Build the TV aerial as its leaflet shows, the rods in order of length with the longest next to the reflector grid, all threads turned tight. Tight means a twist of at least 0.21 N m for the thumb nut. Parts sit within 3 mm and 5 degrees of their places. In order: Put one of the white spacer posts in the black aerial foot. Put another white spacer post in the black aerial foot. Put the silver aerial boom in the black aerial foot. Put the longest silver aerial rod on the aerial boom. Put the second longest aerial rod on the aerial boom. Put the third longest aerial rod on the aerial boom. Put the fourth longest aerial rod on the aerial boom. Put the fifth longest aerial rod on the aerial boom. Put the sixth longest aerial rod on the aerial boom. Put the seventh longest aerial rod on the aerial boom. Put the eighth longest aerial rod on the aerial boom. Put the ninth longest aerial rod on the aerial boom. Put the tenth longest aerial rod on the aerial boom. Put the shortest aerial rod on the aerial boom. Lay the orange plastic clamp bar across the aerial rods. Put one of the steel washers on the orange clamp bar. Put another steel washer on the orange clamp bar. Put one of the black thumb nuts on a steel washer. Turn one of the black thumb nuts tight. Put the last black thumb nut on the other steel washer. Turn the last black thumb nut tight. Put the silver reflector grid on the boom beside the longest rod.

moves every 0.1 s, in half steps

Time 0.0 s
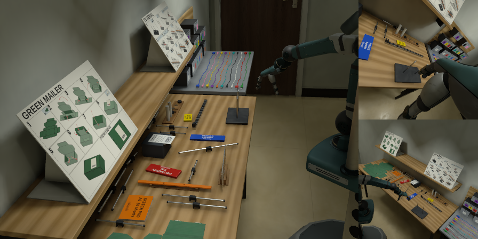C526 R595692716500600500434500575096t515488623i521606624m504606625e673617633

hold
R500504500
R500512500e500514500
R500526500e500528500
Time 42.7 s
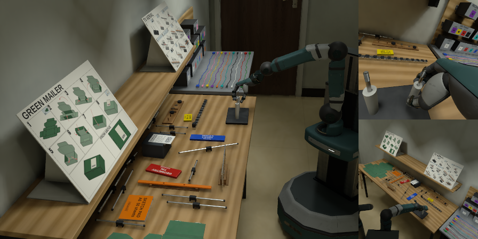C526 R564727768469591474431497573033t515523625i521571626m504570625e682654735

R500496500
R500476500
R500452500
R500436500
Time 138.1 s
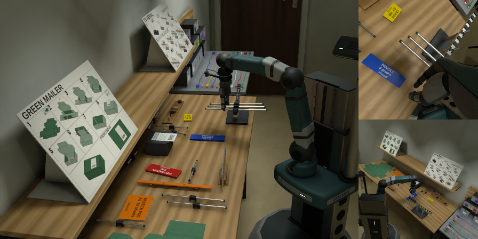C526 R538708700489578438525563574004t515533625i515561626m506543574e611656656

R463518376503498501500
R464520375503496501500
R464522375503496501500
R465524376503496501500
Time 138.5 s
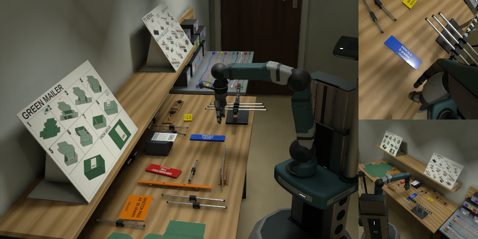C526 R531712674491579439523561576004t515533625i515561626m506543574e615655649

R465524376504496502500
R465526376502494503500
R464528377502494503500
R463530376502496503500
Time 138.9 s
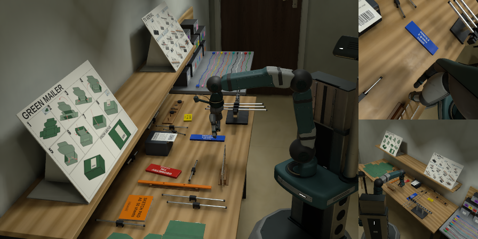C526 R524717648491580441520560578004t515533625i515561626m506543574e615654647

R464530375
R465530376502498503500
R464532377
R464534377501500504500
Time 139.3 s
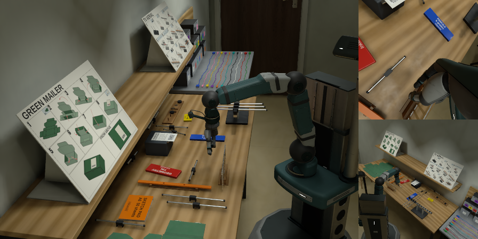C526 R517724623491581441518559579004t515533625i515561626m506543574e608656643

R463536376501502504500
R465536376501504504500
R466538381499504503500
R470538390499504503500
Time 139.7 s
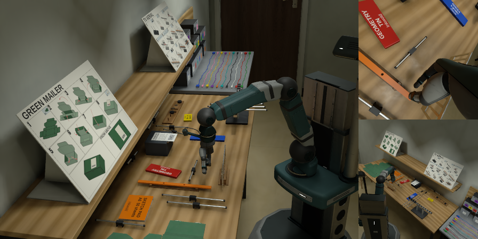C526 R510731598488580442518559578004t515533625i515561626m506543574e597659636

R473536405498504504500
R478532423498504504500
R485530445
R490528463
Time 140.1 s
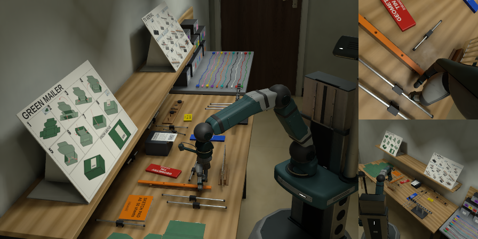C526 R505738581486580442519560578004t515533625i515561626m506543574e589663628

R495518482
hold
hold
R498500501500498500500
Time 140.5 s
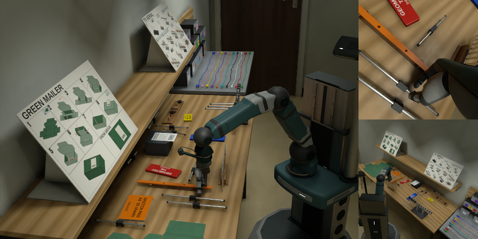C526 R505740579486580441519560578004t515533625i515561626m506543574e588664627

R498500501
hold
hold
hold
R500510493
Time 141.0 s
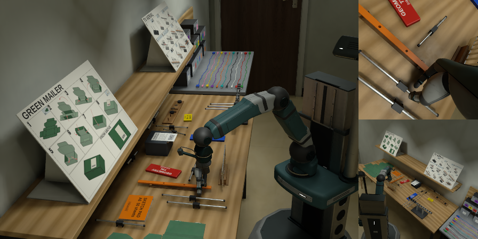C526 R505740579486580441518560578004t515533625i515561626m506543574e588664627

R498518487500498500500
R496522483
R496518486500498500500
R497512492
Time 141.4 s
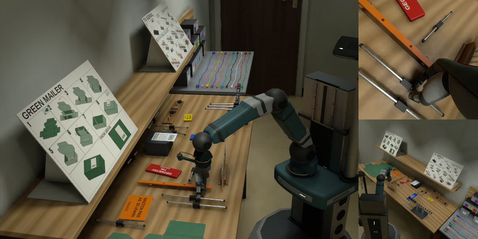C526 R504744576487580441518560578004t515533625i515561626m506543574e586666625

R501504497
hold
Ri500501500
Rt501506500i501494500
hold
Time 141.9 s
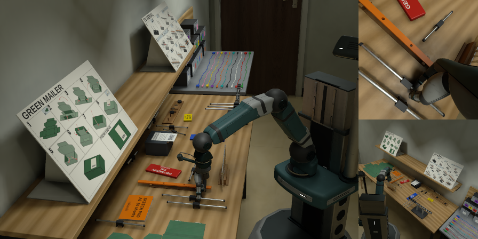C526 R504744576487580441517560578000t515535625i516558626m506543574e586666625

Rt500506500i501493500
Rt500502499i500496499
Rt500506497i501493497m500500499
Rt501509496i502491496m500500497
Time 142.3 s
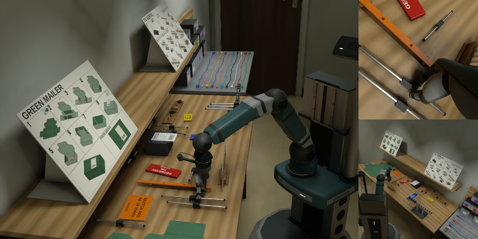C526 R504744576487580441517560578000t515536624i516555626m506543574e586666625

R498496501t501510497
R496478508500502500500m500500497
R489458517500506500500m500500497
R482448538500514500500m500500497
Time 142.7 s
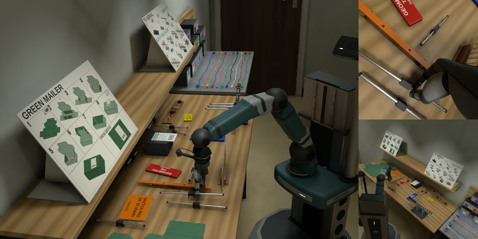C526 R503739578485580442520560577000t515537624i517555626m506543570e586665626

R472448559500520500500
R472452574502522499500m500500497
R477458578501520497500
R485466568502516499500
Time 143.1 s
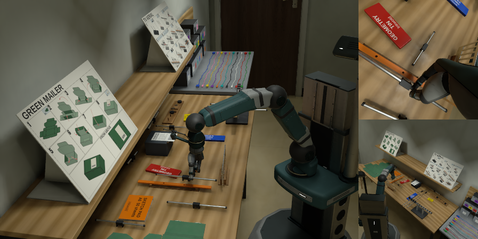C526 R497729593478580445531560574000t515537624i517555626m506544567e586664631

R492474556500510500500m500500497
R497486531500506500500
hold
R500500500t502508497m500501498
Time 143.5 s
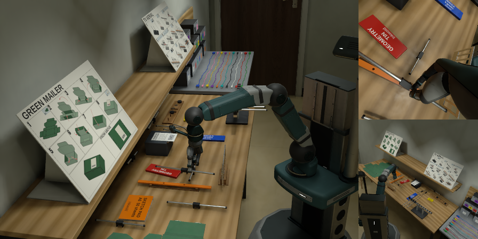C526 R497727599475580446534560573000t515537624i517555626m506544564e587663633

hold
R501498504
R501488526500502500500
R502478554502504499500
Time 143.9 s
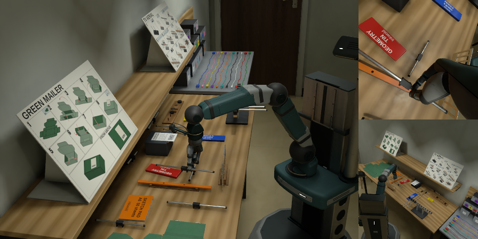C526 R497725602475580446535560572000t516537624i517555626m506545563e588663634

R509466585501504497500
R516460607
R524456619501498497500
R531458621
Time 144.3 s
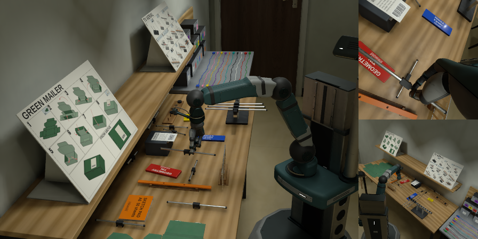C526 R500717624476581446536559572000t516537624i517555626m506545563e593660641

R538464621499496496500
R546466619
R552470617499496498500
R556472616499496498500
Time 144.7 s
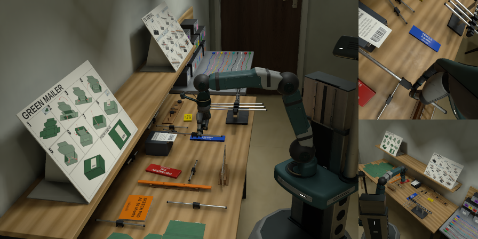C526 R510710649479581445535559573000t516537624i517555626m506545563e602657647

R561474616499496498500
R564478614
R567482611497498499500
R569484610
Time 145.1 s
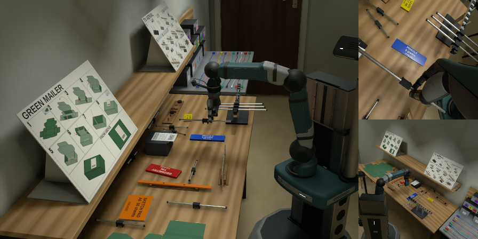C526 R524706673480580443534560572000t516537624i517555626m506545563e610655650

R569486610
R572486611498500501500
R571488609
R572492608498498501500
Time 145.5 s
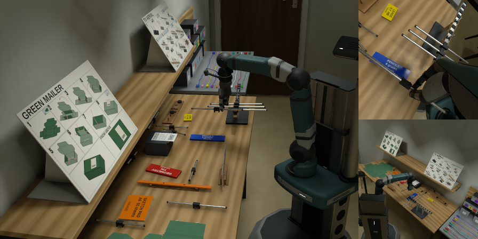C526 R539703695480579442534561572000t516537624i517555626m506545563e615655652

R572496611
R572498611499498503500
R570502612499496503500
R569504610499494503500
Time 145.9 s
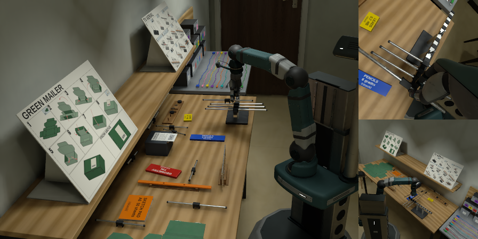C526 R554703718480578441531562572000t516537624i517555626m506545563e614655657

R563512609499492503500
R556516602501490502500
R545524588501490502500
R533532572501490502500
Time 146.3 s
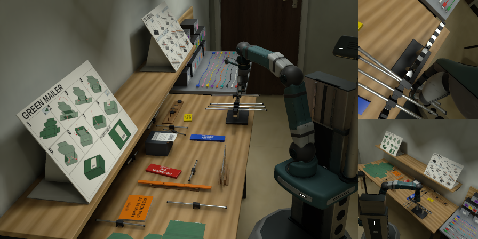C526 R565706738483578440526563574000t516537624i517555626m506545563e611658667

R518536541
R507536517
R499522503
R500510500
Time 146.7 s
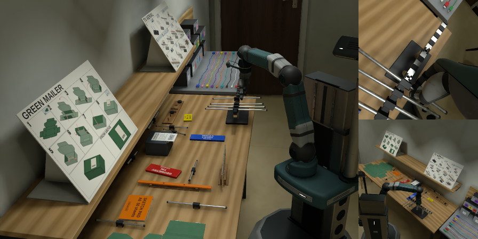C526 R566712742484578440524562574000t516537624i517555626m506545563e611659671

R500502500
hold
R500498500500498500500
R500500500501494502500
